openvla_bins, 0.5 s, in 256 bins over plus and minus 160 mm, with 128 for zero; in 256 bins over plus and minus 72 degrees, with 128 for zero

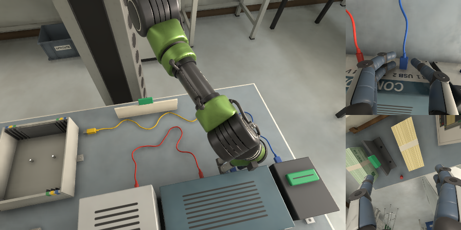R -812 170 447, 0 53 85, -7 85 -53, 126, tips 0 -75 146, 12 74 147, -12 74 147. L 179 156 582, -3 54 84, 98 -13 12, 31, tips 0 25 146, 12 -24 147, -12 -23 147. Base. Camera 1456, 0 -53 -85

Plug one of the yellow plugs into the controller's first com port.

128 128 128 128 128 128 255 128 128 128 128 128 128 128 128 128 130 90 128 128 115 104 63 128 128 128 128 128 128 128 128 128 128 128 128
